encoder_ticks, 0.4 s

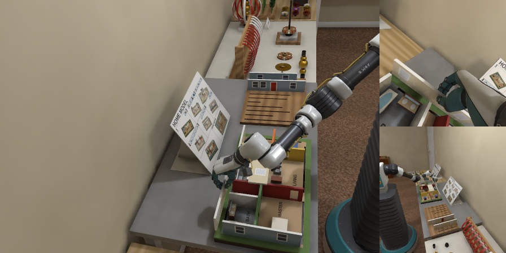R joints 29 44 43 1 -62 69, 404 -739 123, 3 -5 -100, 6 -100 5, 3, tips 16 39 124, 24 57 124, 8 56 124, -10 40 61, -21 40 55. Torso joints 449. Base. Camera 1205 -532 1078, -73 -28 -62, -26 96 -12
2373,2543,2538,2060,1347,2830,3,16,39,124,24,57,124,8,56,124,-10,40,61,-21,40,55,449,0,0,2048

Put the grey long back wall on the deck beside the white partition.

2332,2542,2597,2065,1303,2842,0,18,62,114,22,47,121,6,45,119,-10,40,61,-20,39,56,449,0,0,2048
